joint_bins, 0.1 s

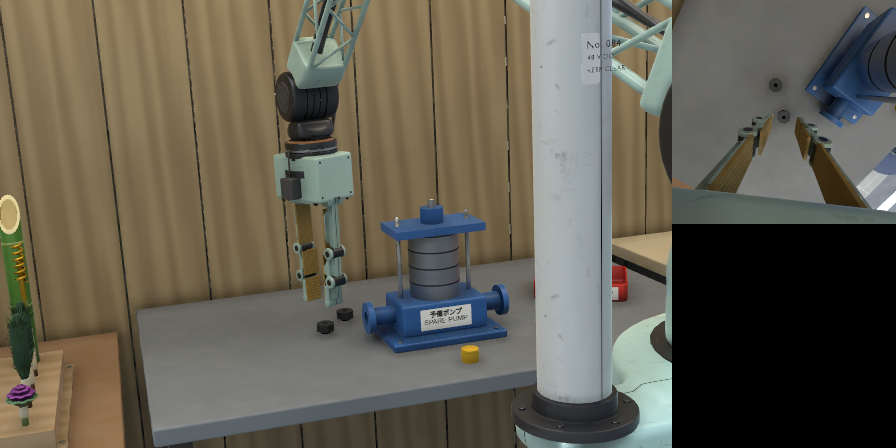R joints -11 58 78 0 44 -105, 939 182 82, -2 -1 -100, -89 -45 2, 46. Torso joints 164. Camera -583 512 536, 95 -23 -21, -24 -97 -6

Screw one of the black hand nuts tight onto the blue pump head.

128 128 128 128 128 128 67 128
